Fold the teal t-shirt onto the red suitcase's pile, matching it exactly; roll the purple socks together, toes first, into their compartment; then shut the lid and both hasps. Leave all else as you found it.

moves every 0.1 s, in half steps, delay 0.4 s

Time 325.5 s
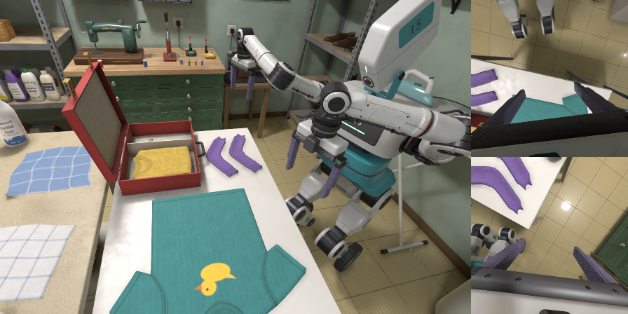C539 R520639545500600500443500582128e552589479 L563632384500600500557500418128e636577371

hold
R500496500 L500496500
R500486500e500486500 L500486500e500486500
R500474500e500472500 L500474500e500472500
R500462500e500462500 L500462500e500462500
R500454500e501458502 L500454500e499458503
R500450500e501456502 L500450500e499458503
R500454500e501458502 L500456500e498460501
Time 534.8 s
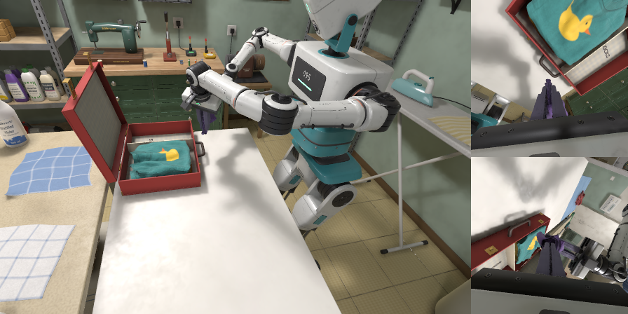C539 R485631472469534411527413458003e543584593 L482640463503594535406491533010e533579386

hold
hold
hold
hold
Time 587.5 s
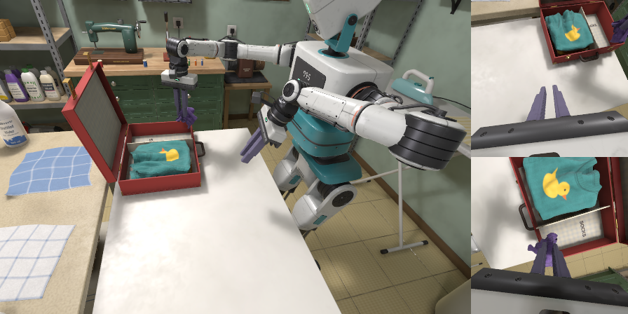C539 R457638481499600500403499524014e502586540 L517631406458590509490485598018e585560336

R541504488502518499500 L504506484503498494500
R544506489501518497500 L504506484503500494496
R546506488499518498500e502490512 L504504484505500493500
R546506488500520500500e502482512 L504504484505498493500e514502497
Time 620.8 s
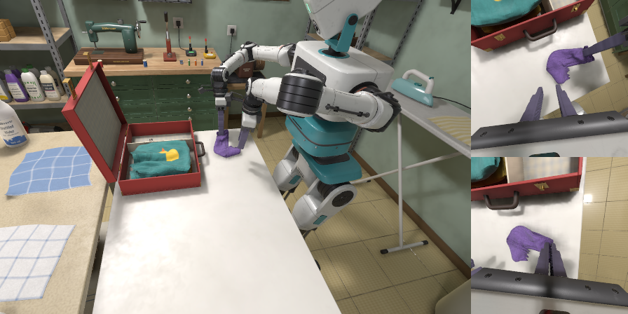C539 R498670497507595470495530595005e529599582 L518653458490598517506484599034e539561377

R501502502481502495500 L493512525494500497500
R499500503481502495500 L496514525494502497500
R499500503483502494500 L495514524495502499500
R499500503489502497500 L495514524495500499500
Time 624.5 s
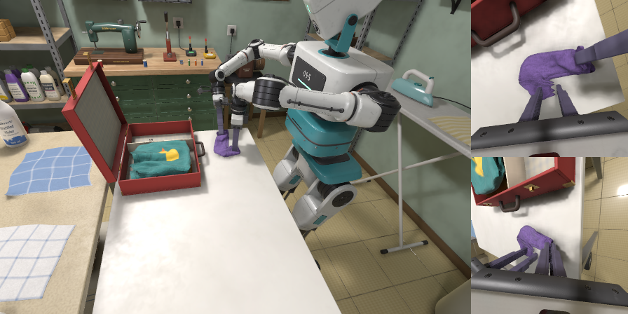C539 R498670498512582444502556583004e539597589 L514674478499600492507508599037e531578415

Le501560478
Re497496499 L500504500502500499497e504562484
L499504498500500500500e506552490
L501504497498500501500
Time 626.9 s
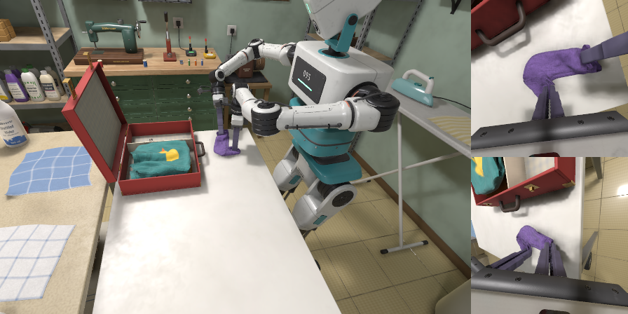C539 R498670498512582444502556583004e539597589 L514674475498599489507511599006e531595410

hold
L499502498500500500506
hold
L501498497503496501500
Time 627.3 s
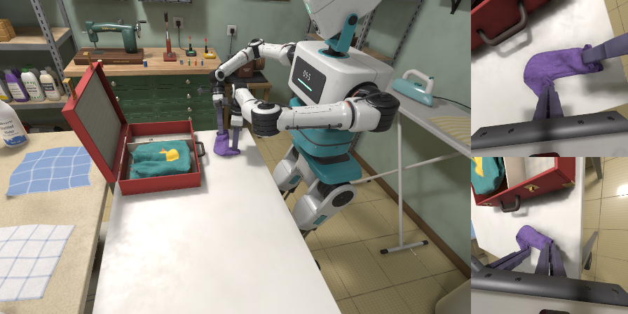C539 R498670498512582444502556583004e539597589 L514674474499599490507511599003e531595409

L500490493503490501500
L499484491503488501500
L502482492504486500500
L500482493504486500500
L499484491505486501500
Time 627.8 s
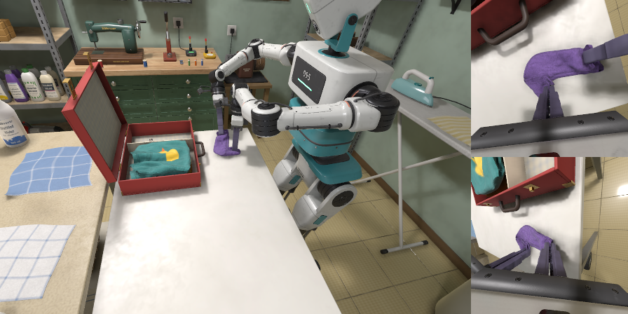C539 R498671498512582444502556583004e539597589 L514674474499600490505510599003e531595408

L499486491504486502500
L498488492503486501500
L498490492502484499500
L499492489503478501500
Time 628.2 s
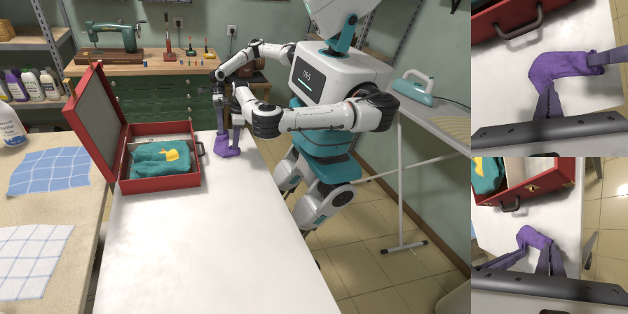C539 R498670498512582444502556583004e539597589 L514670472499600493495507600003e531594404

L499492489503474501500
L498492492502472499500
L498494492502472499500
L497494490503472501500
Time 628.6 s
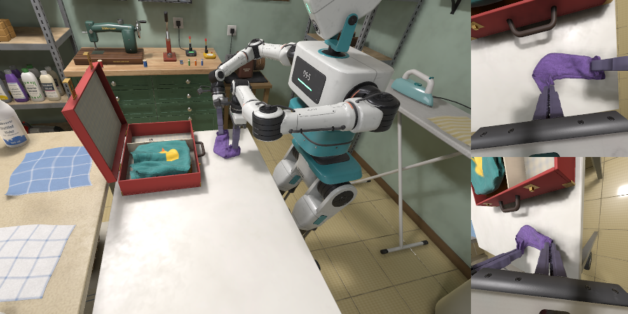C539 R498671498512582444502556583004e539597589 L514667470499600496482504598003e531593400

L497494490503474501500
L495494491502474499500
L495496491502472499500
L495498491503472501500
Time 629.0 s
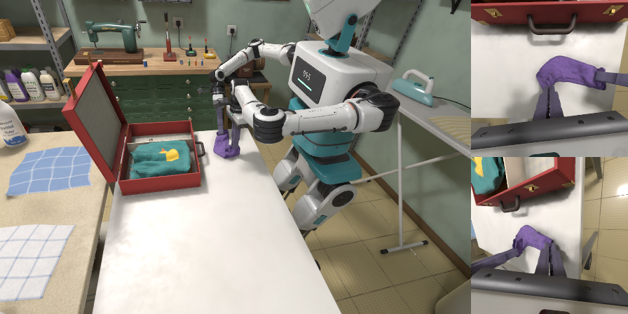C539 R498671498512582444502556583004e539597589 L513666468500600497462502593003e531593397

L496498493501480502500
hold
hold
hold
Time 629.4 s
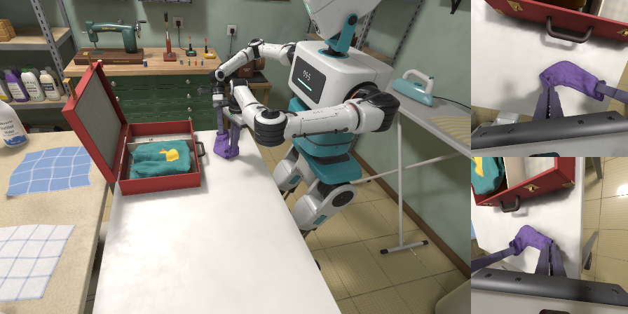C539 R498671498512582444502556583004e539597589 L512665466500600499444501583003e532593394

hold
hold
hold
L496504498498492497500
L491508496496484493500
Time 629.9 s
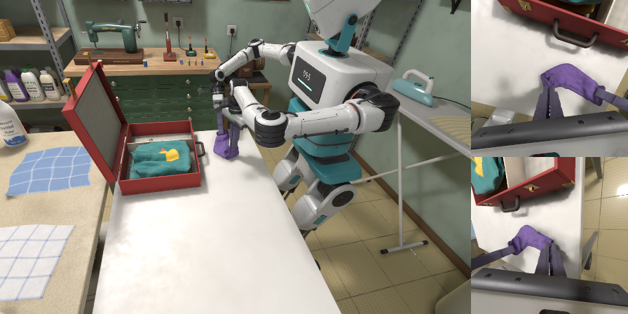C539 R498670498512582444502556583004e539597589 L512664465500600499439500579003e532593393

L488510495496482493500
L489510497494482494500
L492510498494482494500
L494512497494482494500
L495512499494486494500
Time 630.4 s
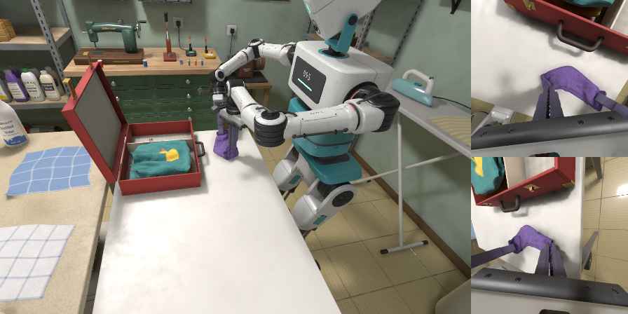C539 R498671498512582444502556583004e539597589 L510666464503600498433504574003e532594394

L496512500495490496500
L496512500495490496500
L494512501495490496500
L495512503494492497500
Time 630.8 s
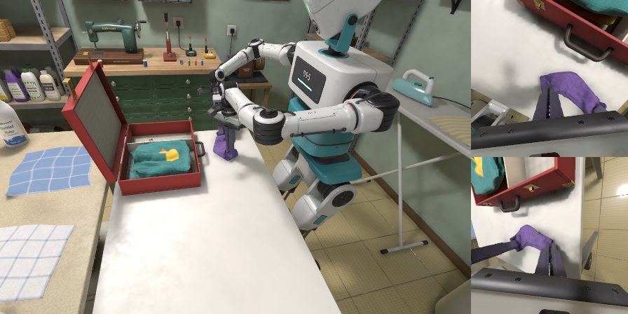C539 R498670498512582444502556583004e539597589 L509668464508599494424510564003e531595398

L497512506495494496510
L495508507496496498507
L492504507499498498513
L490500506
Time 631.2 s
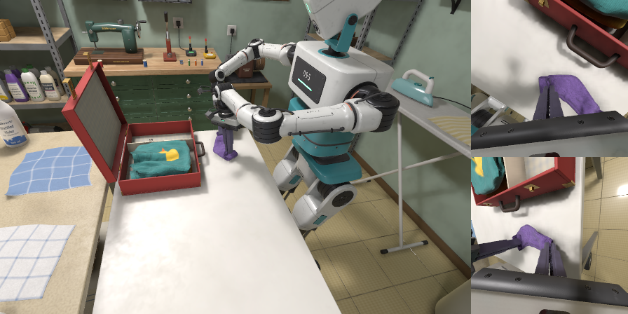C539 R498670498512582444502556583004e539597589 L507670464513599491420515558003e531596402

L491498505500500500517
L494498506
L495498503501500502515
L496496500
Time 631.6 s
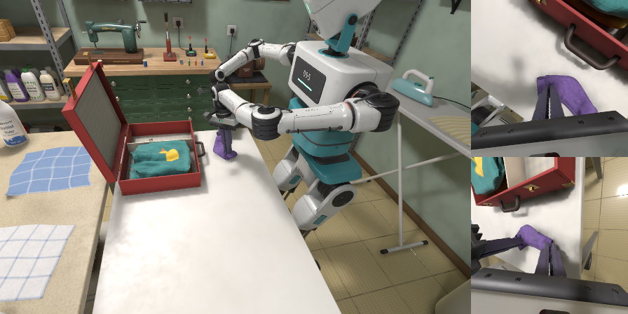C539 R498670498512582444502556583004e539597589 L506672466515598490419518556013e531597406

L497496499
L500492500502502503500
L500486500504504507500
L499480498506504506500
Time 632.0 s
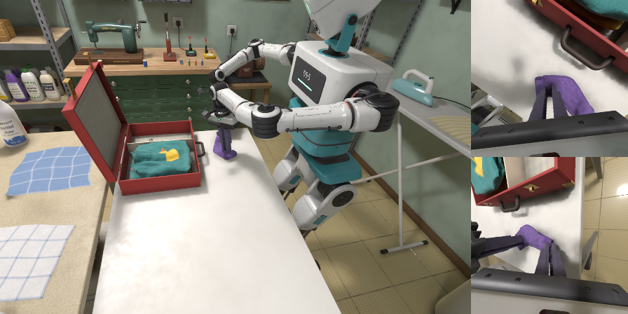C539 R498671498512582444502556583004e539597589 L505671466515598490419518556021e531597408

L500476496506504506500
L501472495506504506500
L502472492507504508500
L506472490508508509500
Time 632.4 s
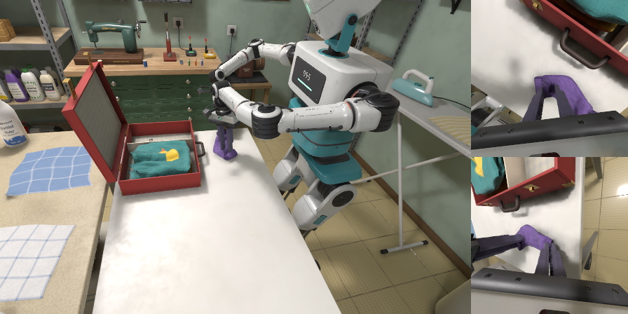C539 R498670498512582444502556583004e539597589 L505669466511599492420514558028e531595406

L510474485509514508500
L513472479509518508500
L516472472509518508500
L522472469510516510500
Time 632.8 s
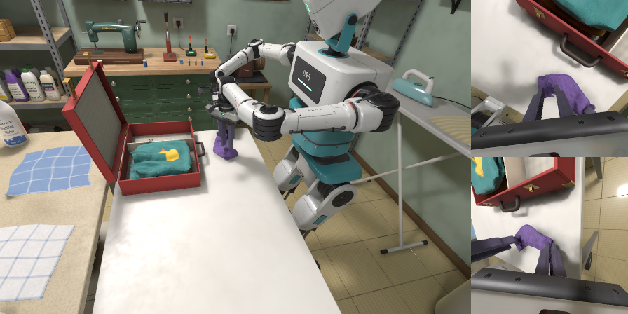C539 R498671498512582444502556582004e539597589 L505663465505600496421506561028e531593399

L526472465512516509500
L527470459511518507500
L527470459508516507500
L518482476505510504500
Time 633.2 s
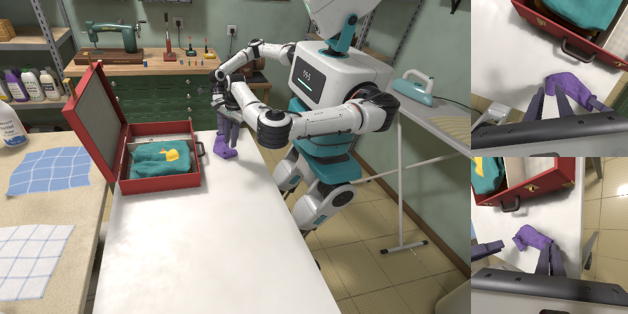C539 R498671498512582444502557582004e539597589 L508657460498600504429496571028e532590388

L507494492
hold
hold
R500488493504498502500 L503494477501504502500
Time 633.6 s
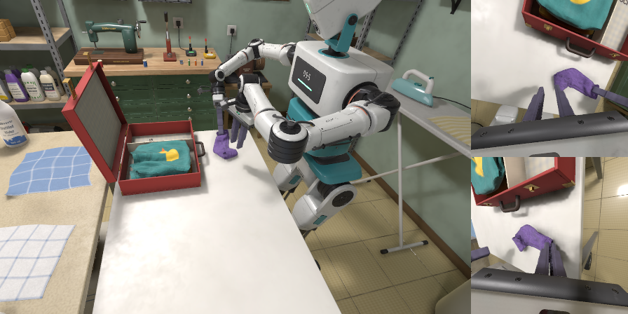C539 R498670498512582444502556583004e539597589 L514650452491599512439485578028e538588372

R499476487507494505500 L506486455500508504500
R498470480510492506500 L508482445500508504500
R500472479511492507500 L507482448500508504500
R501474481511492507500 L508482449500508504500
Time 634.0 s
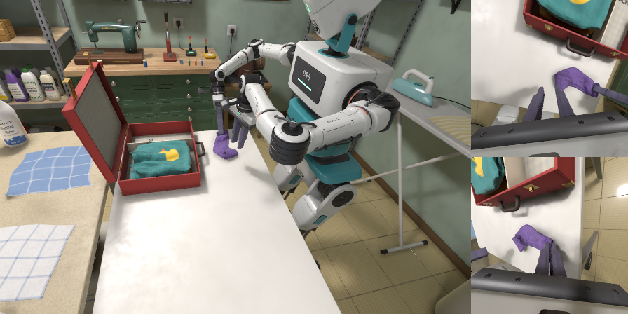C539 R498670498512582444502556583004e539597589 L515650451492599512440485579028e539588371

R501474481510492506500 L508484449500508504500
R500476479510492506500 L506486450502508503500
R501478478510492506500 L505486453502510503500
R503480477510490506500 L506486455500510504500
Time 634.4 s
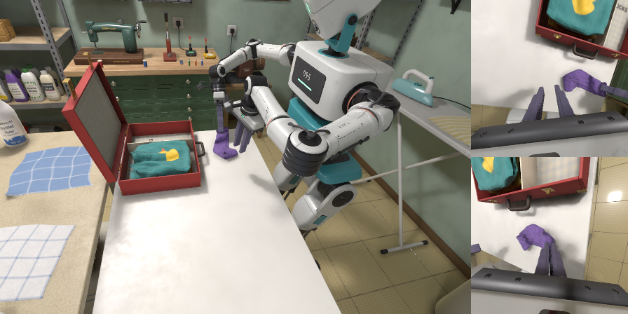C539 R498664494511587452494549587004e535596587 L516646439488598513446482582028e545587360

R503482477511490507500 L506486455500508504500
R506484478512488509500 L506488458499508503500
R508484477514486508500 L506490458500508504500
R507484475515486505500 L504490459500508504500
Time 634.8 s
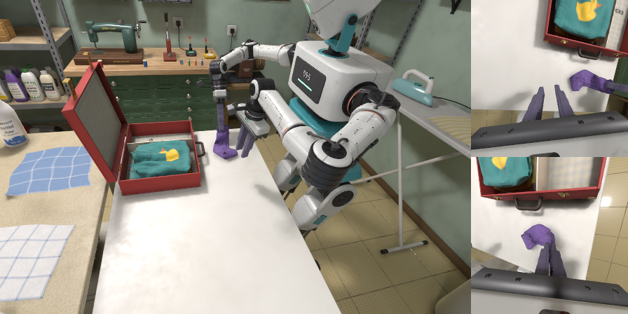C539 R498659489509591459487542590004e530597583 L518643429486598516452480585028e554586350

R505484472516486507500 L505490460500508504500
R505484472516484507500 L504492463500510504500
R506484471516484507500 L504492463500510504500
R506486471516484507500e461484444 L504494463501508502500
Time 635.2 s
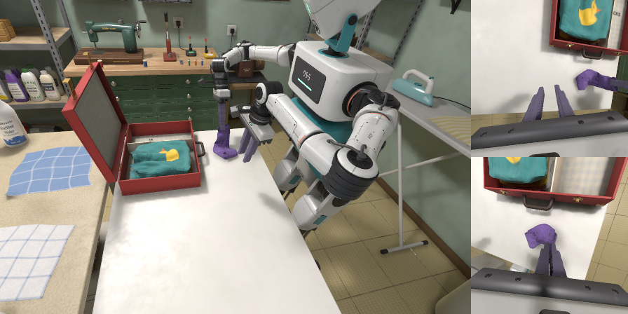C539 R499655484507595469476532592004e523597576 L519640419483597517458478588028e563585343

R508490470516484507500 L502494464499506503500
R505492469516484507500 L503494466499506503500
R506496471516484507500 L503494466499508503500
R510500469513484506500 L502496467500508504500
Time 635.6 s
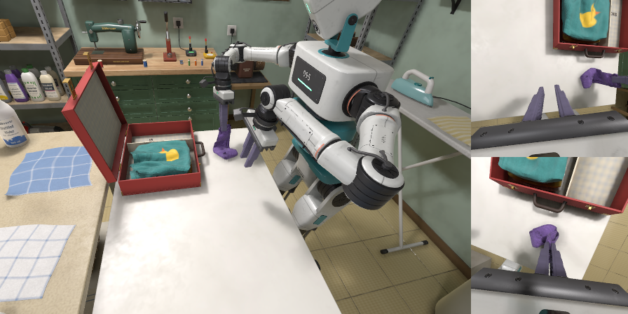C539 R501652478505598481464519591004e514596565 L520638411481596519466476591028e573585337

R514506469510482506500 L503496468500508504500
R519510468509482508500 L502496471499508503500
R524514470511482507500 L502496471499506503500
R527518471511480507500 L502496471499506503500
